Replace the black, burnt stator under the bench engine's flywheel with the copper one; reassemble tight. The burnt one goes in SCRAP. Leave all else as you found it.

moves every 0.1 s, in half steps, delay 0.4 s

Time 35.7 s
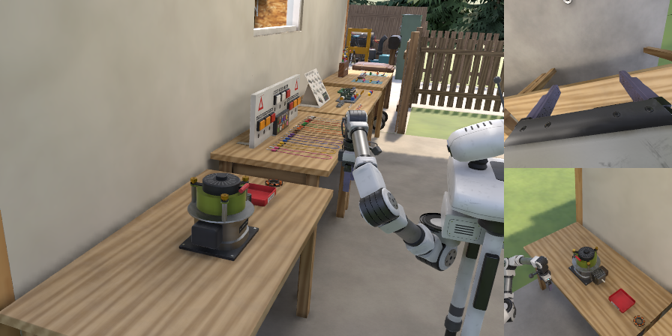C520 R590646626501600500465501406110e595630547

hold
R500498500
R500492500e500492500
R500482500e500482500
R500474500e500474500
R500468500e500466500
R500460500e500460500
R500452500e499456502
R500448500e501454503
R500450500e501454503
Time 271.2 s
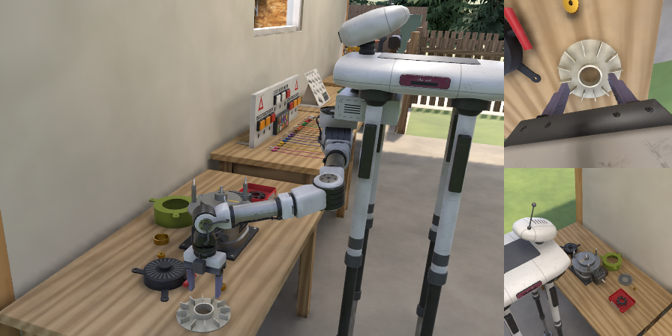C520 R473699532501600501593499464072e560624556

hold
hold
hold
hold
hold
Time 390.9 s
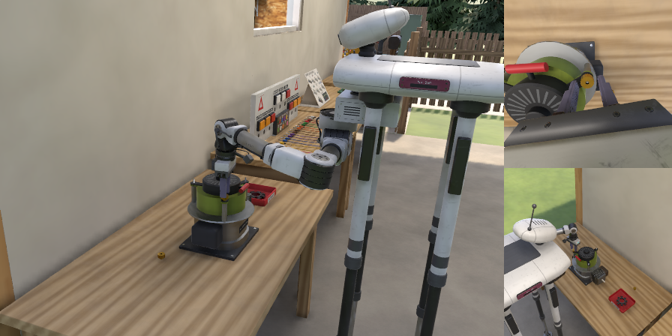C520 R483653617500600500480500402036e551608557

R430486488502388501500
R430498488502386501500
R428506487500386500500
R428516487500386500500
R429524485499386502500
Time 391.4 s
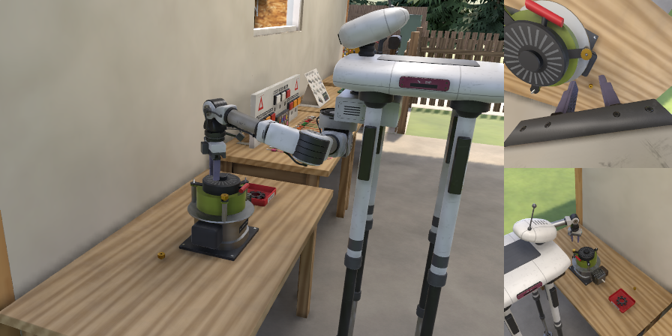C520 R472638615500600500540500409040e546592561

R431532486501386503500
R431540486501386503500
R430554488501386503500
R430568488500388500500
R433590487500394500500
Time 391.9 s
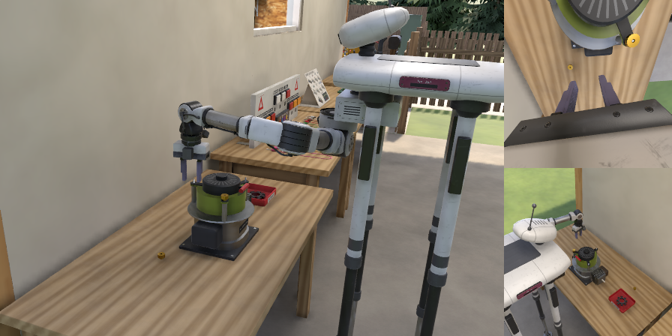C520 R453642611501600500599499489040e534587568

R439608489500404500500
R452620491501422503500
R466626493501444503500
R480630496499468502500
R490628499500484500500
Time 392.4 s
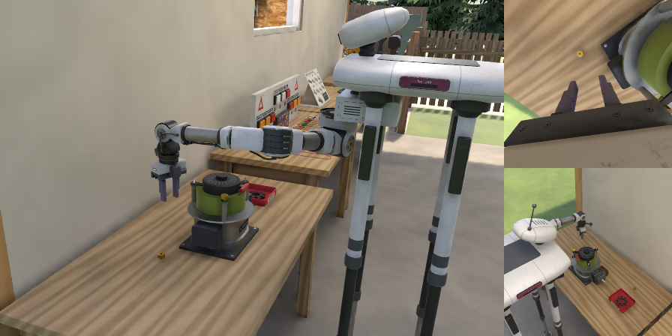C520 R435660608501600500563499578040e522592576

R496614501
R498592499
R500558500499500502500
R500530500
R501512503
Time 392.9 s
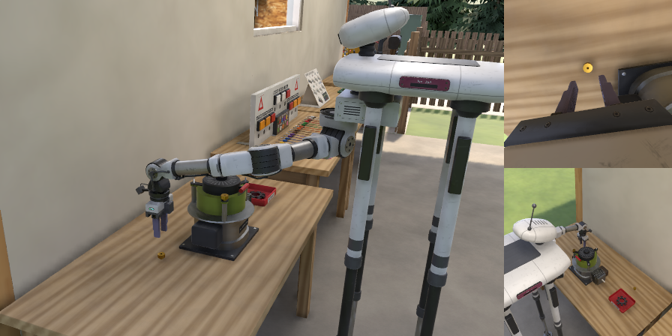C520 R429692607501600500529500596040e514609581

R500504500
hold
hold
hold
hold
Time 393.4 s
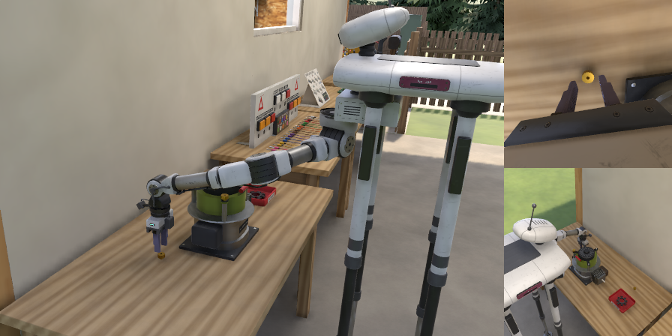C520 R429704607500600500529500596040e512617583

hold
R500510500
R502522501
R502532501
R500534500
R498528499
R500520500
R500510500
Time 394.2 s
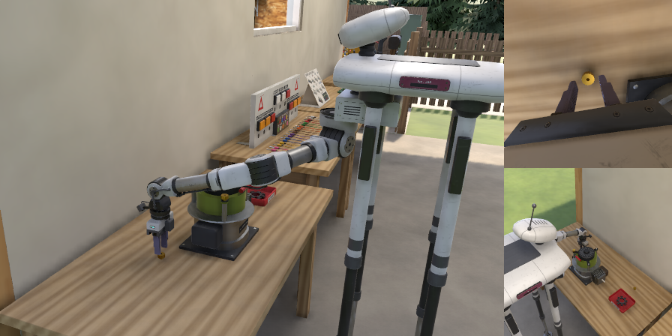C520 R429707607500600500530500596040e512618583

hold
hold
R500500500500500500472
hold
hold
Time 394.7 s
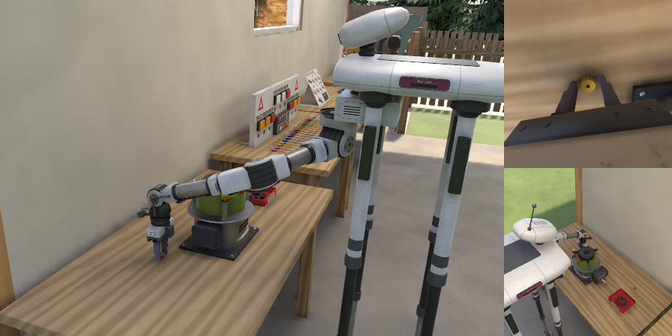C520 R429712607500600500530500596040e512622584

hold
hold
hold
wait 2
R502482501
R502458501
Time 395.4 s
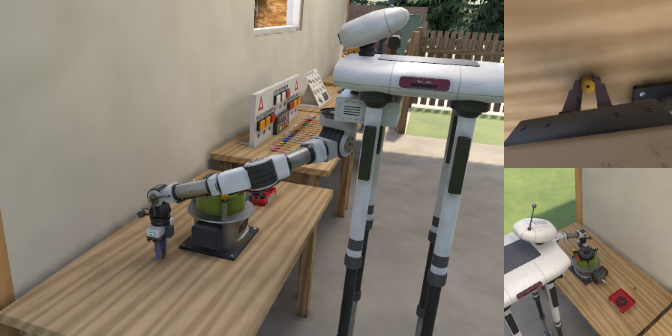C520 R429712607500600500530500596023e512622584

R500424500
R500396500
R503378503500496500500
R506370508500490500500e513434487
R510368520501478498500e511436493
R515370530501462498500
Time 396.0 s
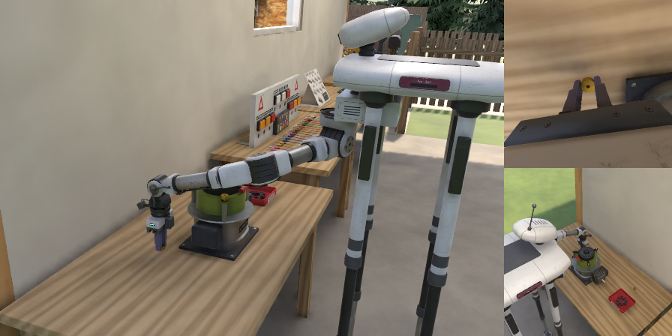C520 R429701607500600500530500596023e512617582

R523376545501444498500
R529386560501428498500
R535396574501410498500
R540410584502396501500
R543430589502386501500
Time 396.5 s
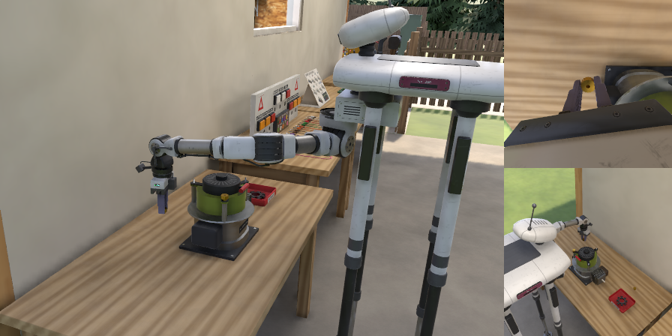C520 R431667612500600500508500600023e516599579

R544448592503384499500
R543466594503382499500
R542484591501382498500
R540508584501388498500e483500520
R535526574503402499500e469558498
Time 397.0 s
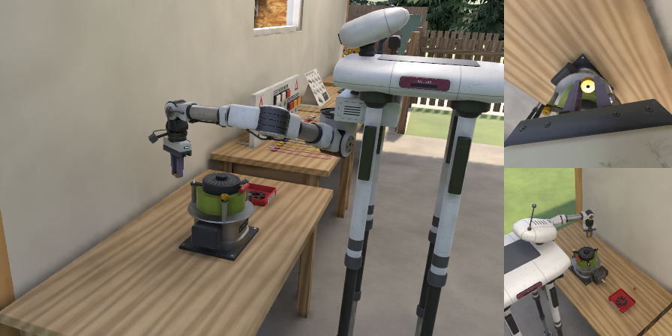C520 R441643633499600500427500569023e519580583

R521536547502438501500e475558492
R509534518500472500500e487532496
R503520503
R500508500
hold
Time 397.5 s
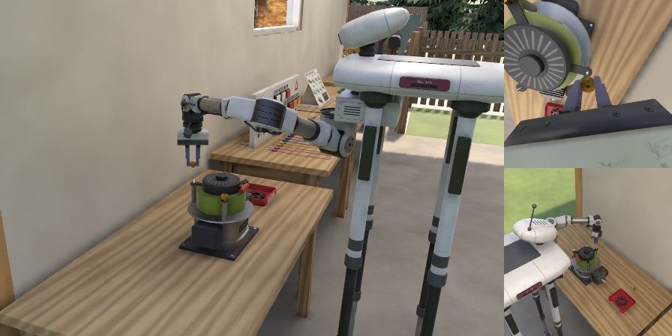C520 R452643655500600500402500480023e516576589

hold
hold
R500500500
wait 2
R500516500
R499532497
R499536497
R498530499
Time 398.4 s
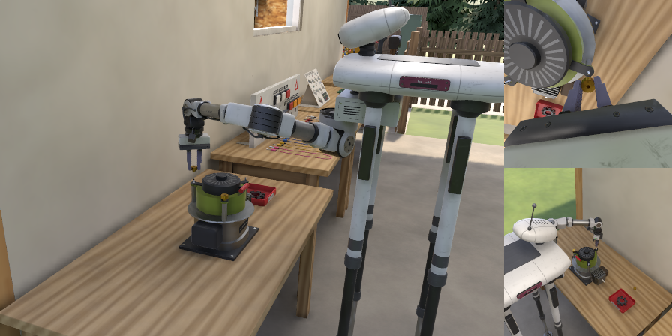C520 R452647655500600500403500474023e514580588

R500524500
R500518500
R500512500
hold
hold
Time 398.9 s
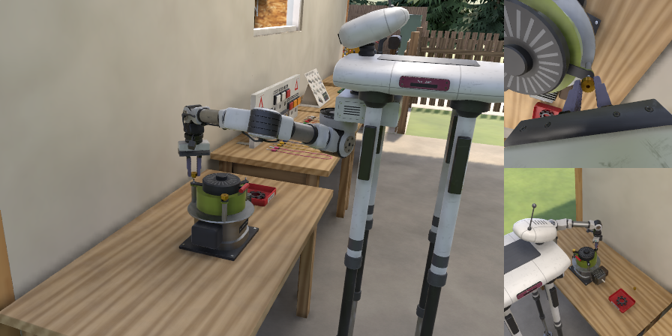C520 R452653655500600500403500474023e513583588

hold
R500506500
R500512500502506501500
R500512500500532500500
R499506502500564500500
R499506502500592500500
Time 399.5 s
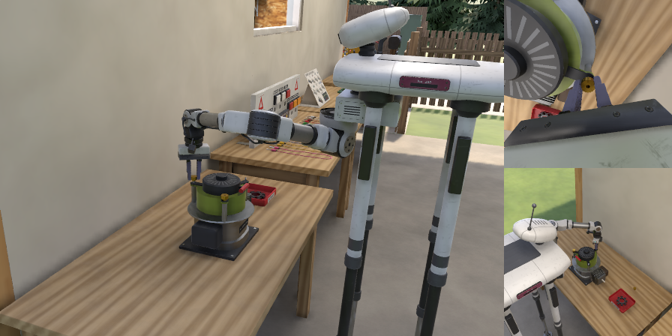C520 R452656655500600500403500474023e512584588

R502506501500608500500
R502506501500614500500
R502506501500616500500
R502506501500616500500
R502506501497616501500
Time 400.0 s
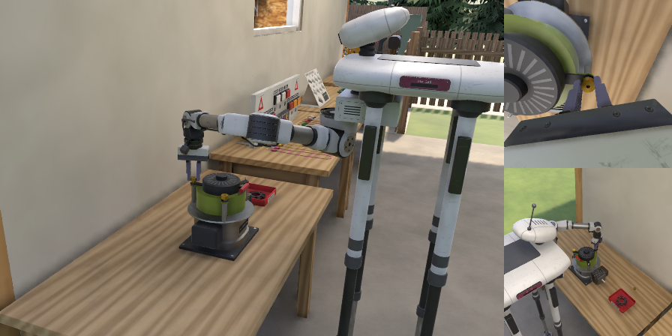C520 R452657655500600500401500515023e512587587

R502506501499616502500
R503506499500616500500
R503506499498616499500
R503506499498616499500
R503506499498616499500
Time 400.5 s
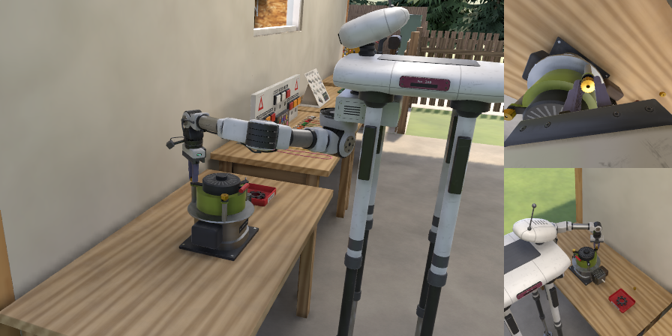C520 R451657655500600500462500593023e511591586

R503506499497616501500
R503506497497616501500e499524496
R501506496497616501500
R501506496497614501500
R501506496497614501500
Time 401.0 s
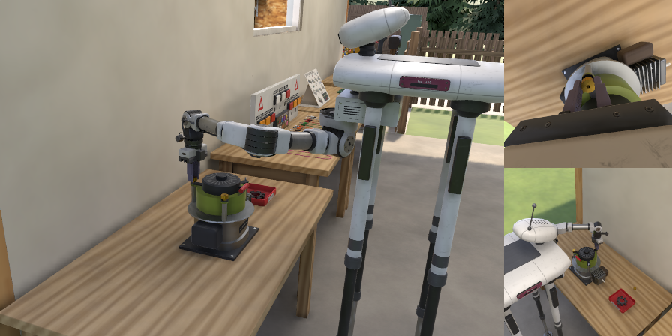C520 R452657655500600501561499579023e511595586

R501506496497616501500
R501506496497616501500
R499506496497616501500
R499506496497616501500
R499506497497616503500
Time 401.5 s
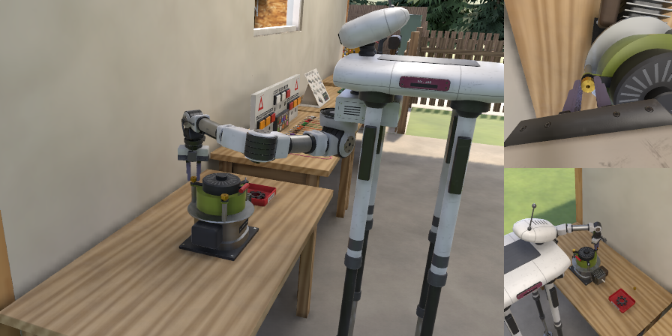C520 R452657656500600501599500487023e511599585

R499506497499616504500
R499506497499616502500
R499506497497612501500
R499506497499602502500
R499506497499584502510
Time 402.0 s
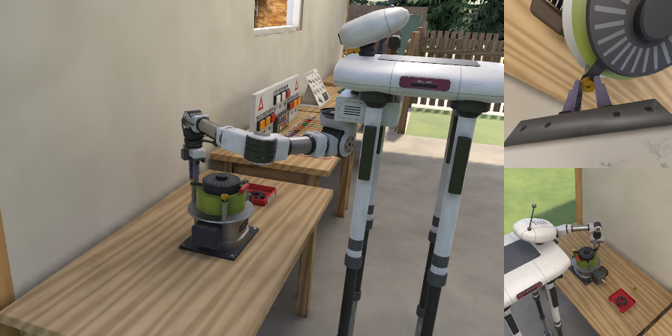C520 R452658655501600500539500408023e510601585

R499506497497550501500
hold
R498504499500504500500
R500500500500496500500
R500498500500466500500
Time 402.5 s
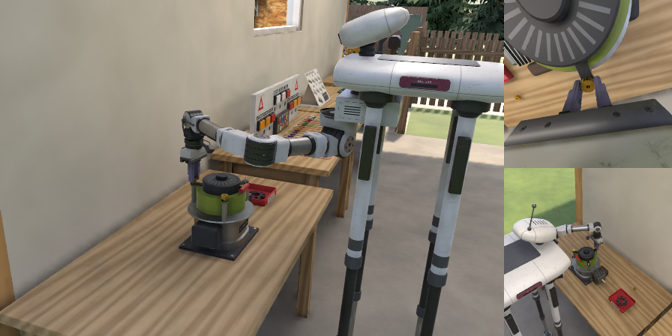C520 R452658655500600501449501414023e510603585

R500500500500432500500
R500500500502404501500
R500500500502386501500e500500500
R500498500500380500500
R500500500500378500500
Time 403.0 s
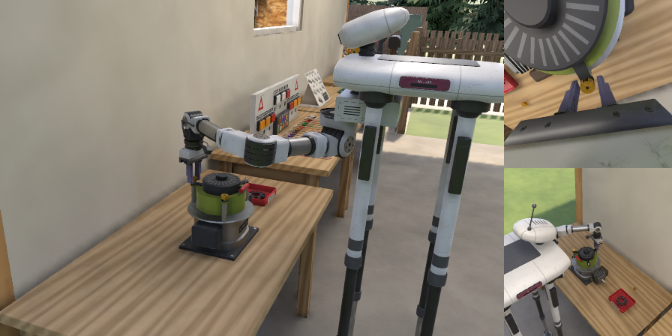C520 R452658655500600500450500414033e510603585

R500500500500378500500
R500500500502378501500
R500500500502378501500
R500500500503378499500
R500498500503380499500
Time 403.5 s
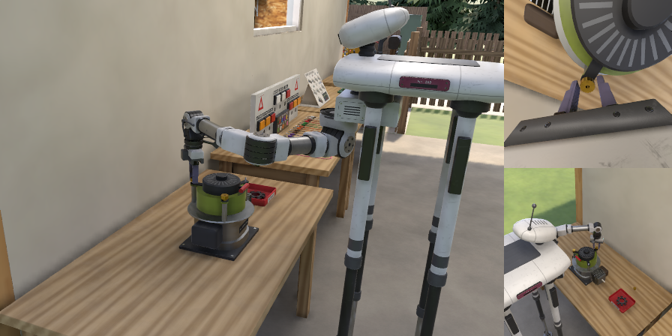C520 R452658655500600500545500411033e510601585

R500500500500380500500e499494502
R500500500500378500500
R500500500502378501500
R500498500502378501500
R500498500502378501500
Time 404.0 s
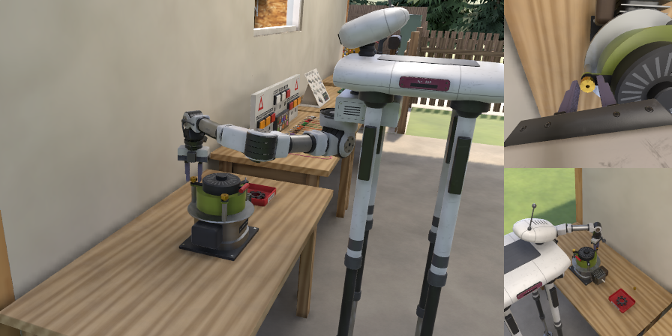C520 R452658655500600500600500501033e511598585

R500500500501378498500
R500502500501378498500
R500500500500378500500
R502498501500378500500e502490501
R500500500502380501500
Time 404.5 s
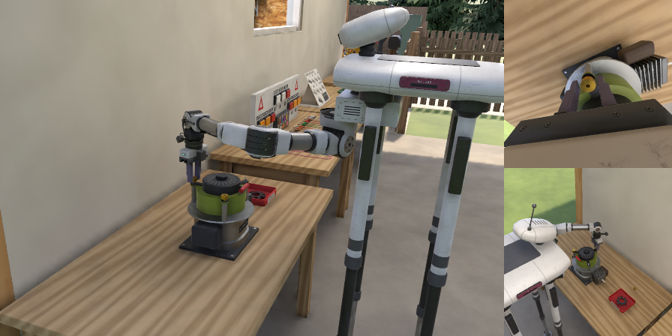C520 R452658655500600500544500590033e511595585

R500500500502380501500
R500500500500378500500
R499498502500380500500
R500500500500394500500
R500500500503412499479
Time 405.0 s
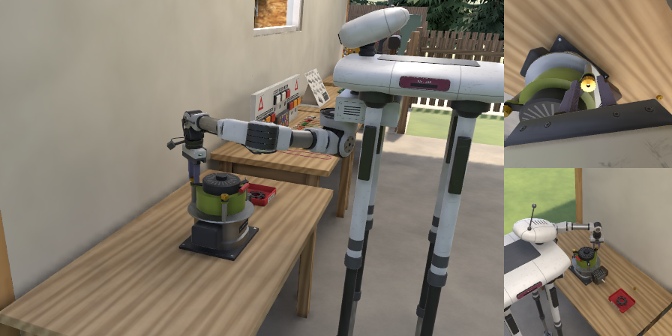C520 R452658655500600500439500579033e512592586

R500500500503448499500
R500500500500480500500
hold
hold
hold
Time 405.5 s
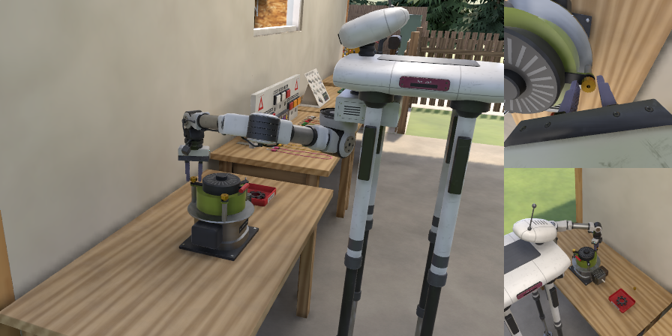C520 R452658655500600500400500492033e512586587

R500500500500536500500
R500500500500572500500
R500500500497600501500
R502500501497612501500
R502500501500620500500
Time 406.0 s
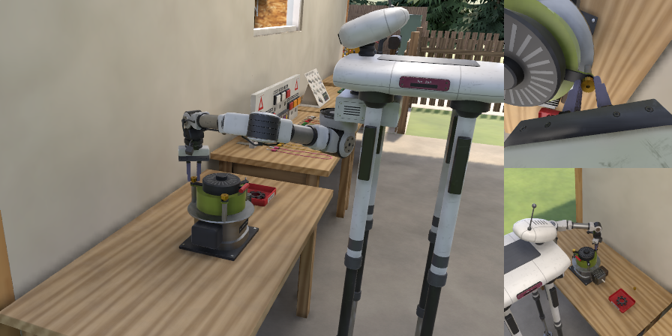C520 R452658655500600500401500486023e512585587

R502500501500622500500
R502500501497622501500
R502500501497622501500
R503500499498622499500e497524497
R503500499498622499500
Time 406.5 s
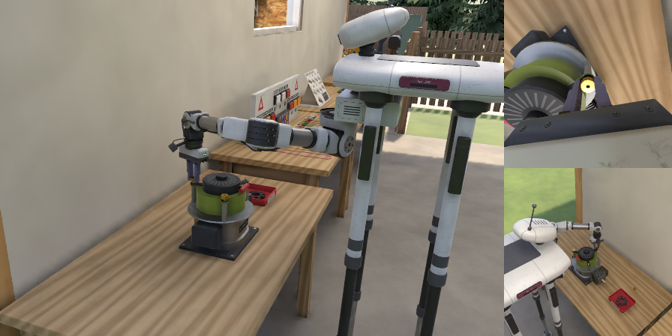C520 R452658655500600500432500573023e512590586

R503500499498622499500
R503500499497622501500
R501500498497622501500
R501500498497622501500
R501500498497620501500
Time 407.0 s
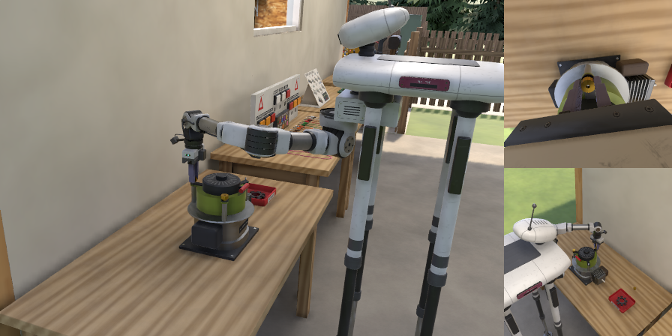C520 R452658655500600500535500594023e511595585

R501500496497620501500
R501500496497622501500
R501500496497622501500
R501500498497622501500
R499500497499622502500
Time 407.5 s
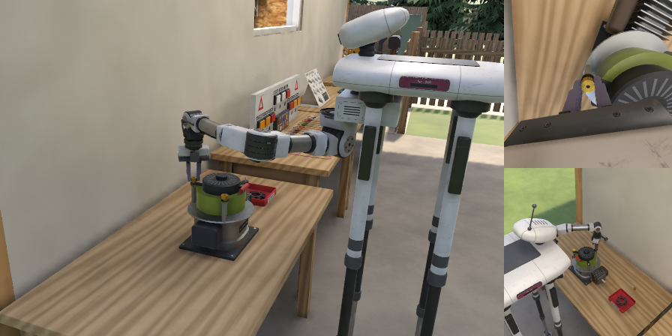C520 R452658655501600501599499510023e511598585

R499500497499622502500
R499500497499620504500
R499500497499620504500
R499500497499620502500
R499500497499608502500
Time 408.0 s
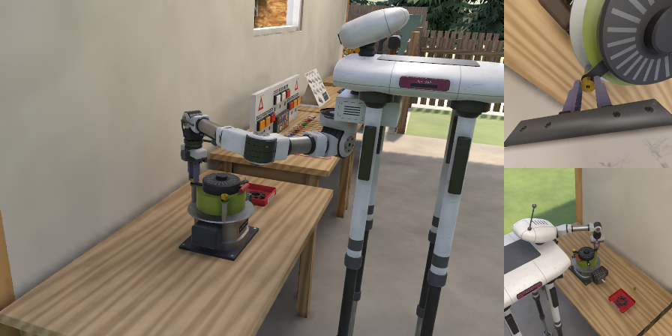C520 R452658655501600500553500415023e510601585

R499500497499588502510
R499500497499552502500
hold
hold
R499500502500494500500
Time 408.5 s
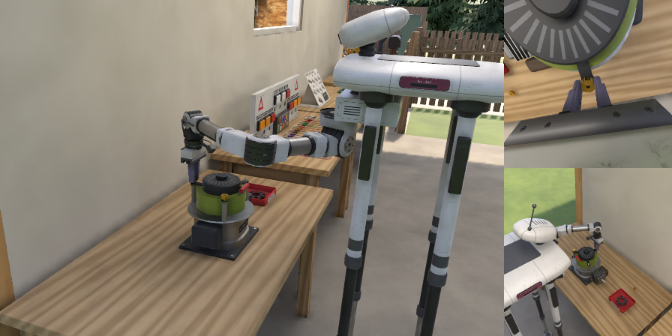C520 R452658655501600500455501411023e510603585

R499500502500466500500
R500500500500432500500e500502500
R500500500500404500500
R500500500502388501500
R500498500502380501500
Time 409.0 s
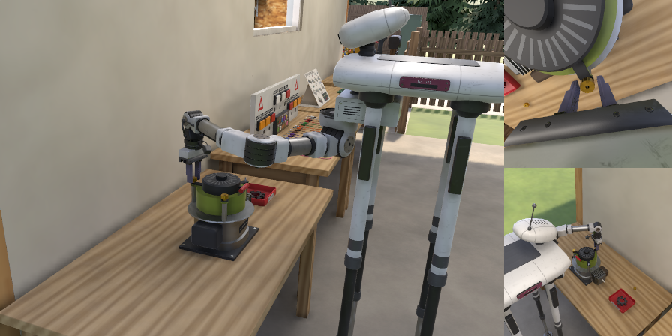C520 R452658655500600500445500417033e510603585

R502500501501378498500
R502500501501378498500
R500500500500378500500
R500500500502378501500e500498500
R500500500502378501500
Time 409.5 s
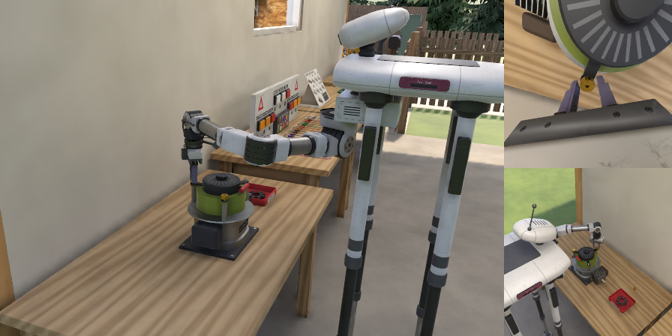C520 R452658655500600500535500406033e511602585

R500500500502378501500
R500500500500378500500
R500500500501378498500
R500500500503378499500
R500500500502380501500
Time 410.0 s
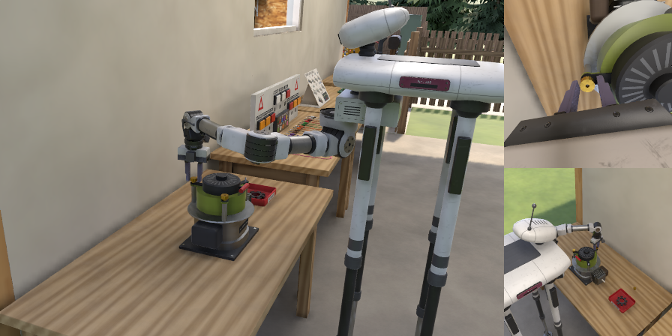C520 R452658655500600500599500490033e511600585

R500500500500380500500
R500500500500378500500
R500500500500378500500e502490501
R500500500502378501500
R500500500502378501500
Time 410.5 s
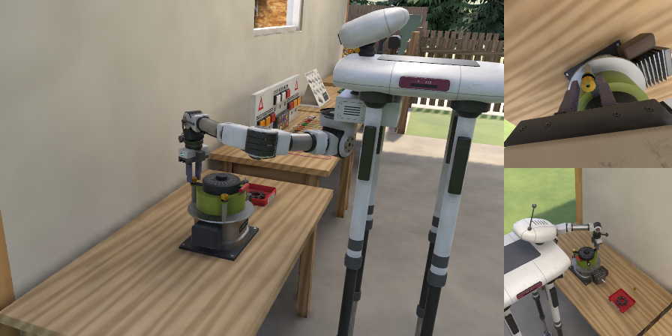C520 R452658655500600500554500584033e511596585

R500500500500378500500
R500500500501378498500
R500500500502378501500
R500500500502382501500e501488503
R500500500500394500500
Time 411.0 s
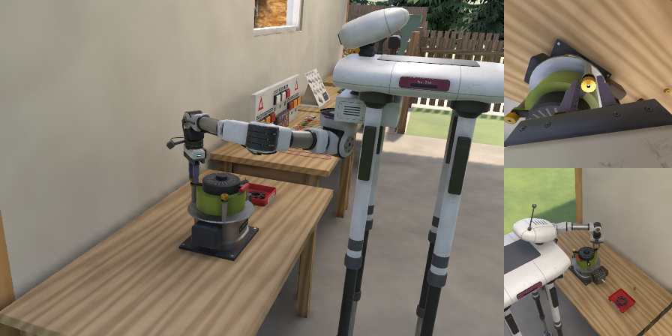C520 R452658655500600500448500585033e512592586

R499500502501412498479
R499500502500448500500
R500500500500480500500
hold
hold
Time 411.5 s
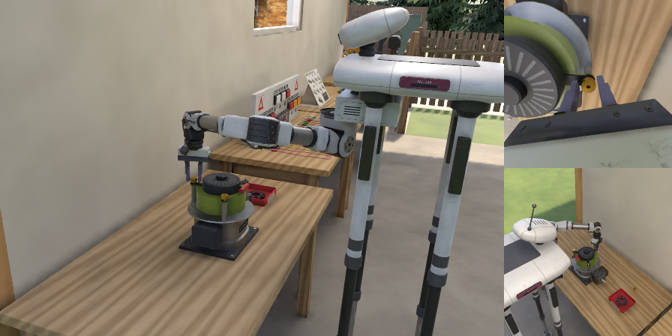C520 R452658655500600500400500499033e512588587

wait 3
R501500498
hold
hold
R501500498500536500500
R501500498500572500500
R501500498500598500500
R501500498500614500500
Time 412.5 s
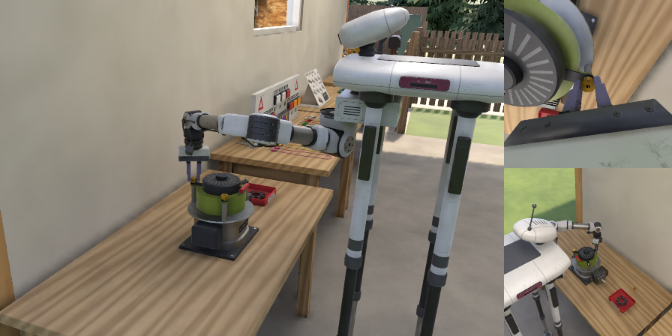C520 R452658655500600500401500484023e512587587

R501500498498622499500
R501500496497622501500
R501500496497622501500
R501500496497622501500
R501500496497622501500
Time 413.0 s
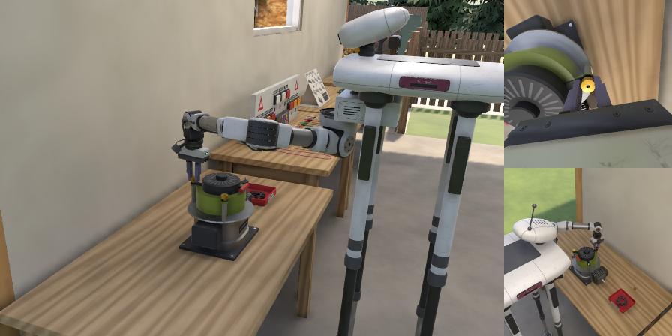C520 R452658655500600500417500556023e512590586

R501500496497622501500
R501500496497622501500
R501500496497622501500
R501500496497622501500
R501500496497622501500
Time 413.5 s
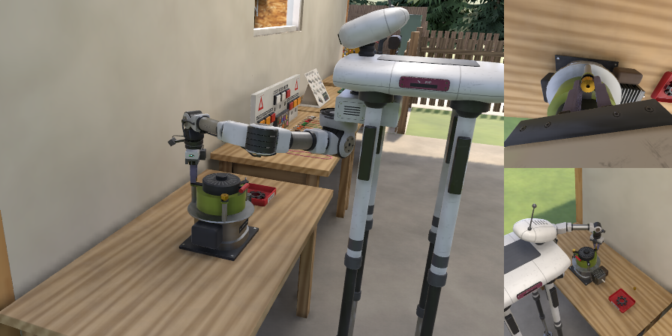C520 R452658655500600501514499599023e511594585

R501500496497622501500
R501500496497622501500
R501500496497620503500
R501500496497620503500e501514496
R501500496497622501500
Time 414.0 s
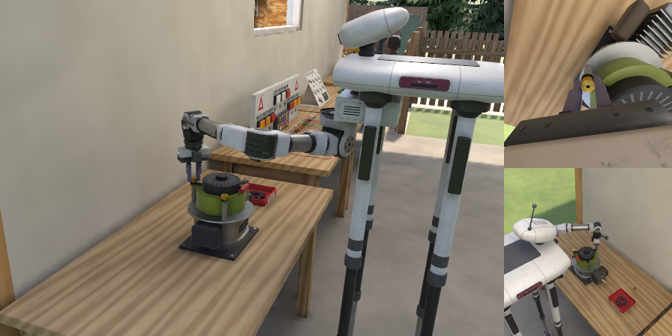C520 R452658655501600501595499532023e511598585

R501500496497622501500
R501500496499622502500
R501500496499622502500
R501500496497622501500
R501500496497620501500
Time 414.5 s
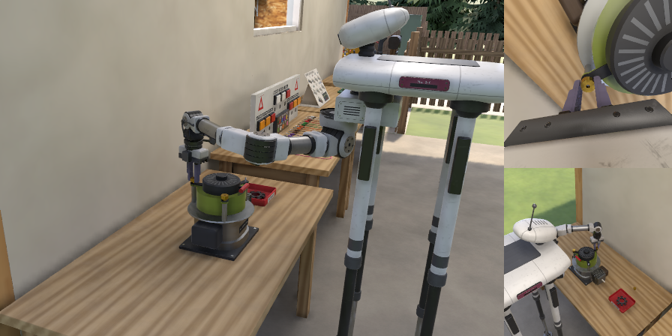C520 R452658655501600500571500429023e511601585

R501500496497608501500
R501500496499588502510
R501500496499552502500
hold
hold
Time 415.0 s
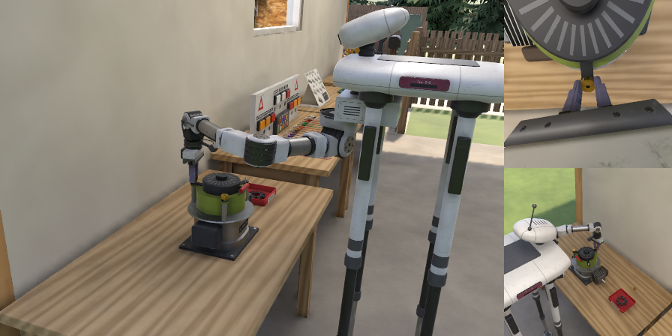C520 R452658655501600500470501405023e510603585

hold
hold
R500500500500494500500
R500498500500466500500
R500498500500432500500
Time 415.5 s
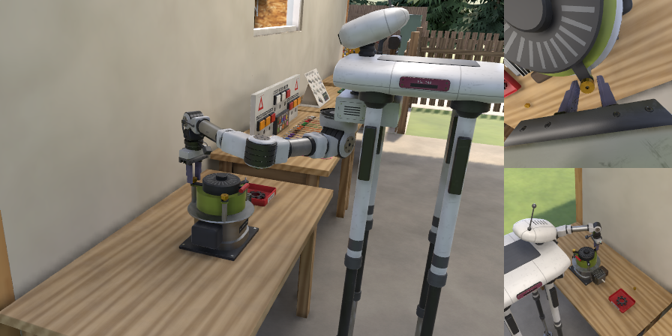C520 R452658655500600501442501419033e511604584

R499500502500404500500
R499500502500388500500e500500500
R500500500500380500500
R500500500503378499500
R500500500503378499500
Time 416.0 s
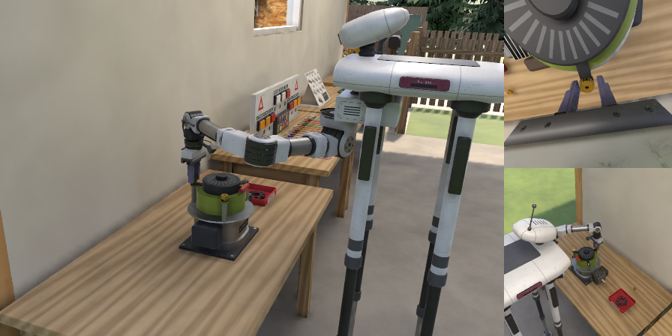C520 R452658655500600500472500404033e511603584

R501500498502378501500
R500500500500378500500
R500500500500378500500
R500500500502380501500
R500500500502380501500
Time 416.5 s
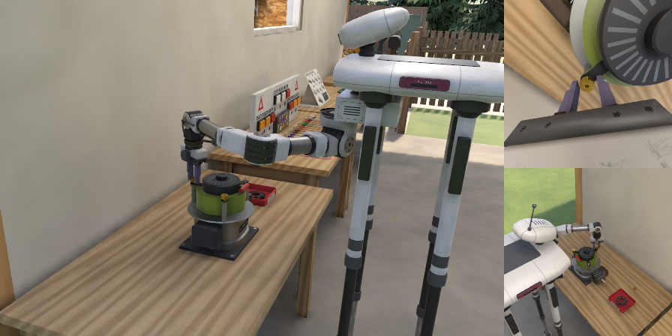C520 R452658655500600500572500431033e511601585

R500500500503378499500e499494502
R500500500503378499500
R500500500500378500500
R500500500500378500500
R499500502502378501500
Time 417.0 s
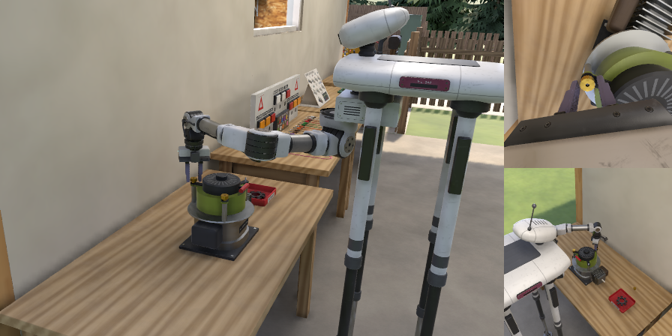C520 R452658655500600500594500533033e511598585

R500502500502378501500e503492499
R500500500500378500500
R500500500501378498500
R500498500503380499500
R500500500502380501500
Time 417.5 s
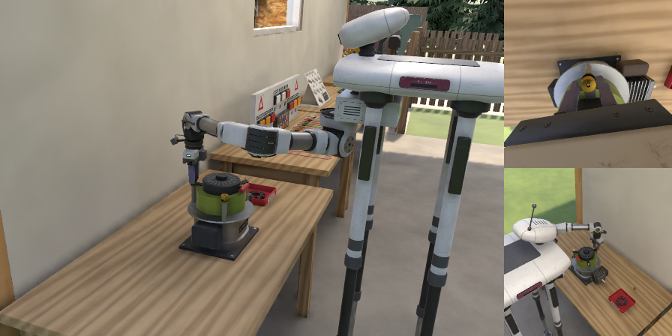C520 R452658655500600500512500599033e511595585

R500500500500378500500
R500500500500380500500e501486504
R500500500500394500500
R500500500500412500479
R500500500500448500500
